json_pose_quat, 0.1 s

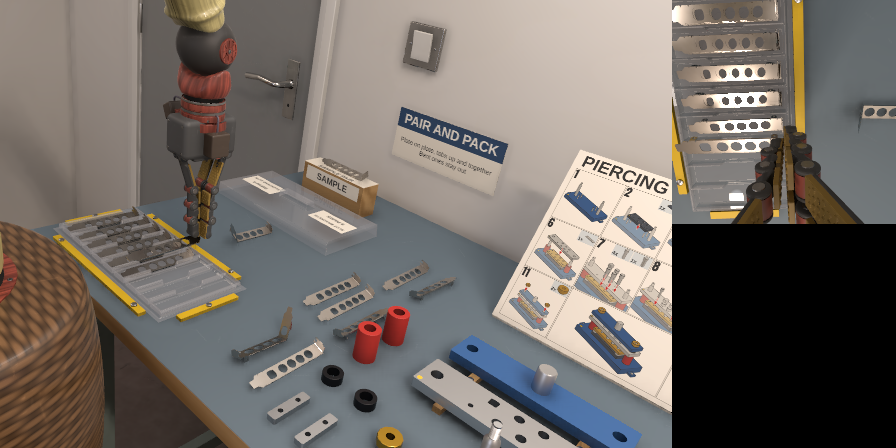R 423 86 66, 0 -1 -100, 100 1 0, 0. Base. Camera -69 -593 485, 70 57 -42, 68 -72 16
{"arm": {"position": [0.423, 0.086, 0.066], "rotation": [0.003, 0.703, 0.711, -0.003], "gripper": 0.000}, "base": [0.000, 0.000, 0.000]}

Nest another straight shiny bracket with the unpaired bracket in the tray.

{"arm": {"position": [0.419, 0.090, 0.061], "rotation": [-0.001, 0.703, 0.711, -0.002]}}
